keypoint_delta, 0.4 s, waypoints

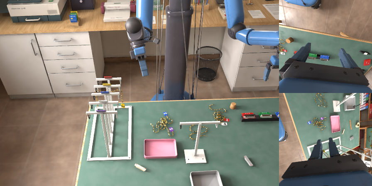R 0 787 1045, 21 87 -46, 2 -47 -88, 24. L 669 901 1128, 0 100 0, 100 0 1, 94. Base. Camera 1055, -2 66 75, 100 3 0

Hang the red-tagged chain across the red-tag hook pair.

R633557495491511551491529544 L500500500 B500500500
